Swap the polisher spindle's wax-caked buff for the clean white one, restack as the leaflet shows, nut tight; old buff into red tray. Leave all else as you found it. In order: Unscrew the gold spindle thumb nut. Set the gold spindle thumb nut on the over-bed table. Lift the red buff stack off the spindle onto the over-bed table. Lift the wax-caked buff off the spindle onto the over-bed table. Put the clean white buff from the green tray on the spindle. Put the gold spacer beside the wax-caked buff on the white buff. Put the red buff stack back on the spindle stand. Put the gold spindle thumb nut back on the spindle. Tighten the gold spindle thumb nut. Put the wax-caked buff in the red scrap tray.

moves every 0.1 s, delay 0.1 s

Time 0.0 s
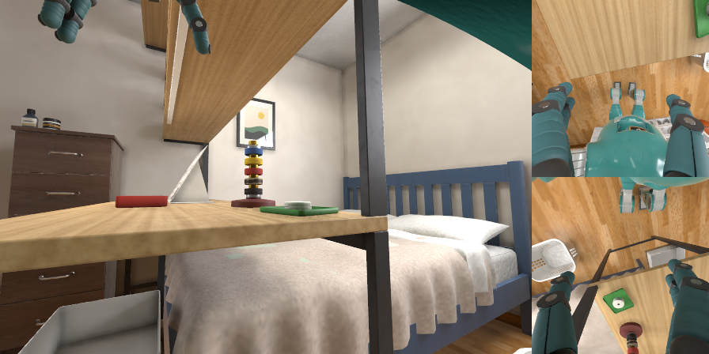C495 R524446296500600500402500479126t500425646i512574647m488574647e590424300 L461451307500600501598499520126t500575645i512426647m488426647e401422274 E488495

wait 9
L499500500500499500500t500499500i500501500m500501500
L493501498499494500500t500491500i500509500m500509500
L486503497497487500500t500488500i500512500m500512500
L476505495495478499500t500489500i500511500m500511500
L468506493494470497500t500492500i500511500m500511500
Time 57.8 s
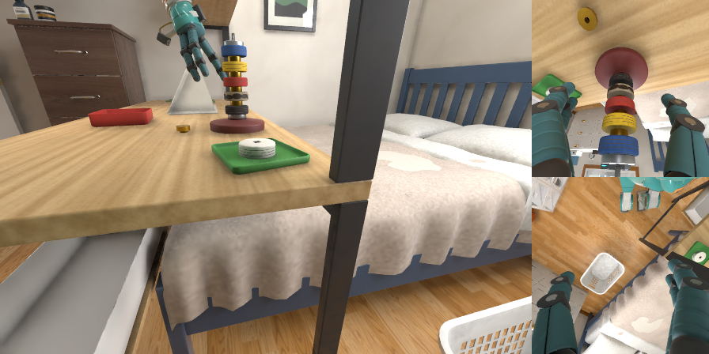C522 R567435255500600500417500556126t500425646i512574647m488574647e612414207 L470492397543590491520500598125t500570647i512428647m488428647e418444332 E534523

hold
L501500500t500496500i500504500m500504500
L507501499t500487500i500512500m500512500
L514503498t500487500i500512500m500512500
L521504497t500490500i500511500m500511500
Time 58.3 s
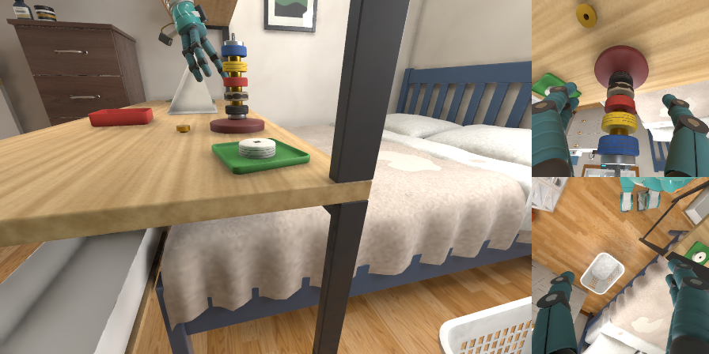C522 R567435255500600500417500556126t500425646i512574647m488574647e612414207 L472492397543590491520500598114t500566646i512435647m488435647e419444333 E534523

L525505496t500493500i500511500m500511500
L523504496t500495500i500512500m500512500
L517503497t500495500i500512500m500511500
L510501499t500494500i500505500m500505500
Lt500493500i500505500m500505500
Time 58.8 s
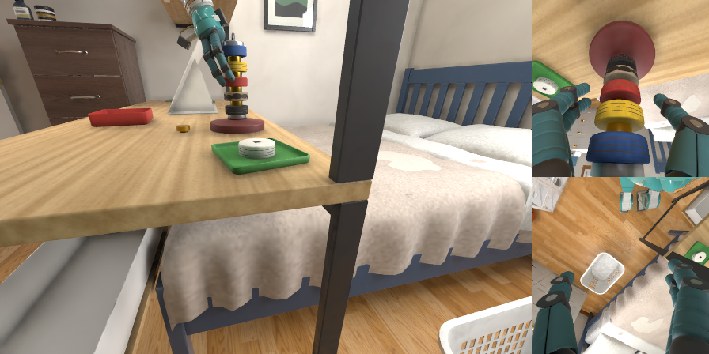C522 R567435255500600500417500556126t500425646i512574647m488574647e612414207 L483494395543590491520500598087t500556646i512452647m488451647e422445334 E534523

L500500500t500492500i500504500m500504500
Lt500501500i500502500m500502500
Lt500495500i500507500m500507500
Lt500497500i500501500m500501500
Lt500495500
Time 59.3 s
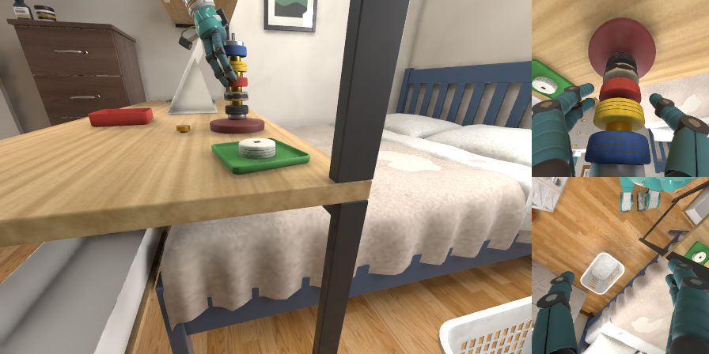C522 R567435255500600500417500556126t500425646i512574647m488574647e612414207 L484494395543590491520500598074t500549646i512457647m488457647e422445334 E534523

Lt500496500i500504500m500504500
Lt500498500
Lt500490500i500512500m500512500
Lt500489500i500512500m500512500
Lt500489500i500510500m500511500
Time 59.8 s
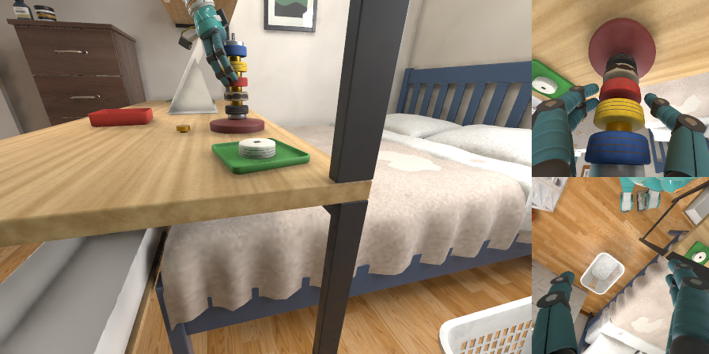C522 R567435255500600500417500556126t500425646i512574647m488574647e612414207 L484494395543590491520500598059t500541646i512464647m488464647e422445334 E534523

Lt500496500i500501500m500501500
Lt500492498i500506498m500506498
Lt500484496i500512497m500512497
Lt500480494i500516496m500516496
Lt500481495i500516496
Lt500479495i500518496m500518496
L500493500i500518496
L500484500
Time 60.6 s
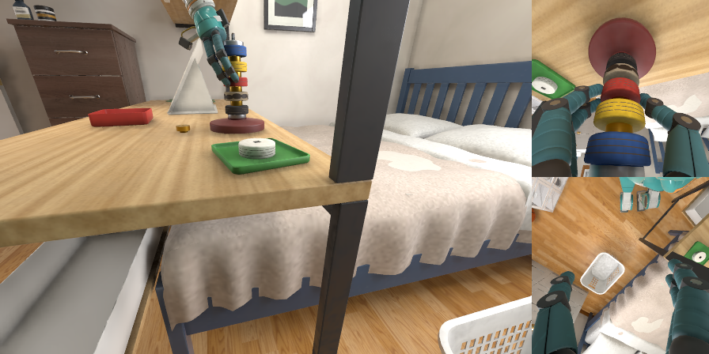C522 R567435255500600500417500556126t500425646i512574647m488574647e612414207 L484494395543590491520500598046t500533645i512470646m488469646e422445334 E534523

L500470501
L500457501
L500450501
L500449501
L499458501
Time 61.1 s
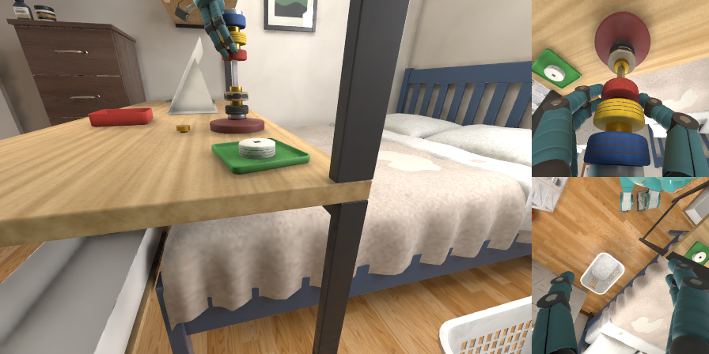C522 R567435255500600500417500556126t500425646i512574647m488574647e612414207 L483478395543590491520500598044t500532645i512470646m488470646e426440334 E534523

L498469501
L493483503
L486493505
L477505507
L470516508
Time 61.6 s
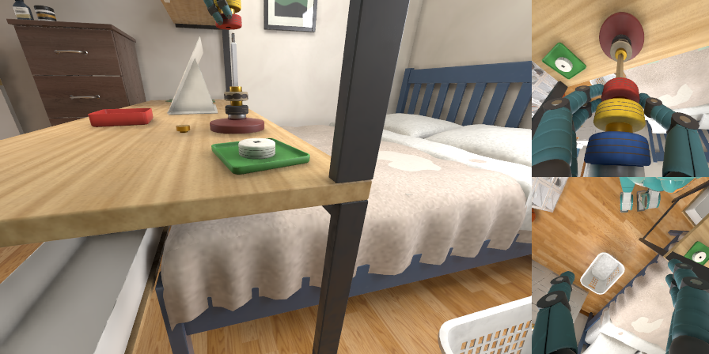C522 R567435255500600500417500556126t500425646i512574647m488574647e612414207 L480464396543590491520500598044t500532645i512470646m488470646e431436335 E534523

L466527509e485509497
L466536510e485512498
L469543510e487515499
L471546509
L474547508
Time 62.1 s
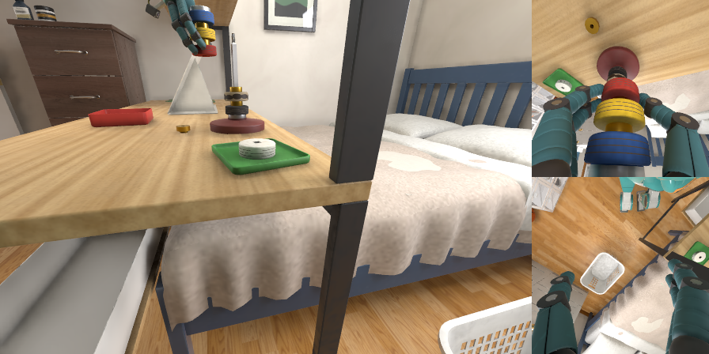C522 R567436255500600500417500556126t500425646i512574647m488574647e612414206 L464480401543590491520500598044t500532645i512470646m488470646e425442334 E534523

L476548507
L480549506
L483550506
L488546504
L494538502
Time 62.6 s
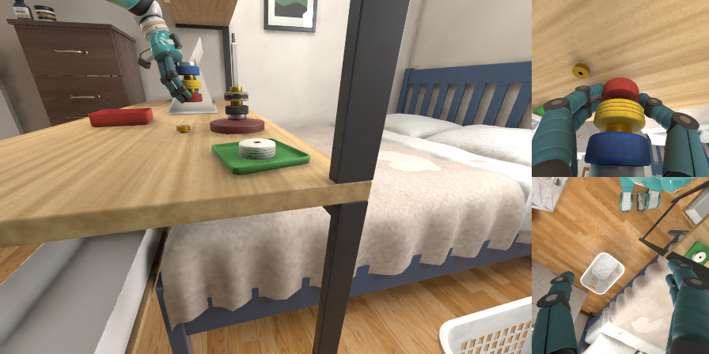C523 R566437254500600500416500555126t500425646i512574647m488574647e612415207 L448508403543590492518500598044t500532645i512470646m488470646e420455333 E534523

L498526501
L499516500
L500508500
hold
hold
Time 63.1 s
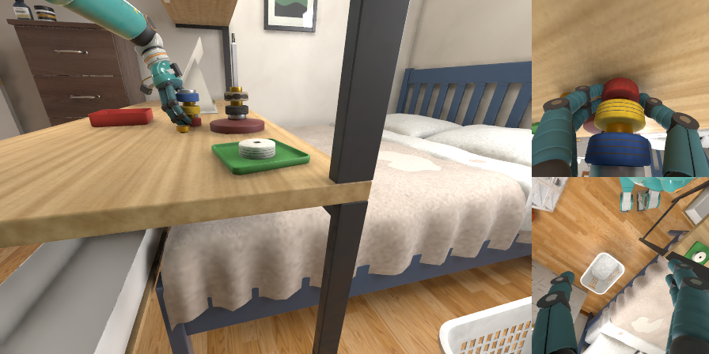C523 R566437254500600500416500555126t500425646i512574647m488574647e612415207 L446521404543590492518500598044t500532645i512471646m488470646e420461334 E534523

hold
L500500500
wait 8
Lt500487497i500511498m500511498
Lt500497500i500503500m500503500
Lt500501500i500499500m500499500
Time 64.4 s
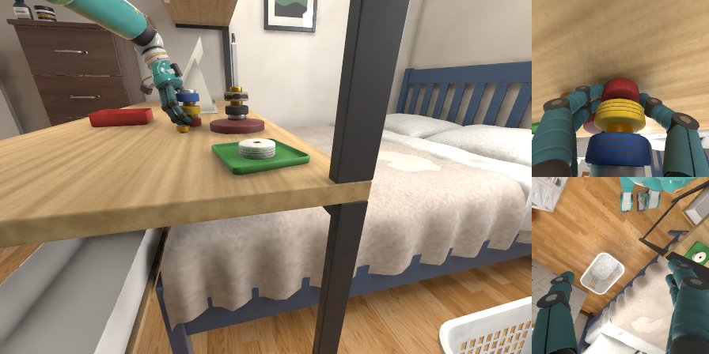C522 R567436255500600500417500556126t500425646i512574647m488574647e612414207 L450520406543590491520500598045t500533645i512471646m488470646e423459337 E534523

Lt500502500i500497500m500498500
Lt500502500i500496500m500496500
Lt500503500i500493500m500494500
Lt500511499i500485500m500487499
Li500484500m500490500
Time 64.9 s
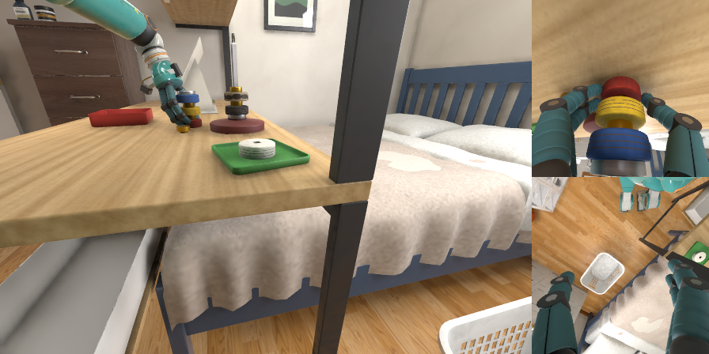C522 R567436255500600500417500556126t500425646i512574647m488574647e612414206 L450520406543590491520500598055t500538646i512466646m488465647e423459337 E534523

Lt500506500i500486500
Lt500501500i500494500
Li500501500
Li500504500
L498500500500499500500i500504500
L491500501500497500500i500503500
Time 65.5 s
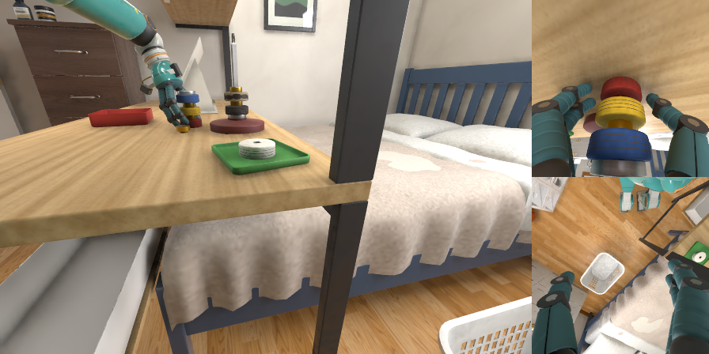C522 R567436255500600500417500556126t500425646i512574647m488574647e612414206 L450520406543590491520500598073t500545645i512454646m488457647e423459337 E534523

L483499501500494500500
L476497499500487500500
L474494497500483500500
L476489496500485500500
L482482495500490500500
